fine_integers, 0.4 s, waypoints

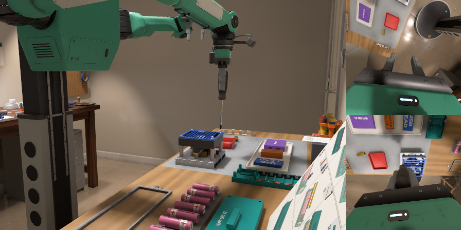R 587 124 251, -1 0 -100, 22 -98 0, 29. L 405 337 442, 0 -1 -100, -96 -27 0, 45. Base. Camera 877 -852 309, -43 89 -15, 90 44 -1
58721,12412,25106,-31207,-3476,191,2875,40453,33688,44163,25021,-18872,72,4526,0,0,0

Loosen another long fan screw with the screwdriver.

58694,12282,25075,-29383,11172,174,0,40477,33699,44126,25020,-18866,75,4526,24,-57,2
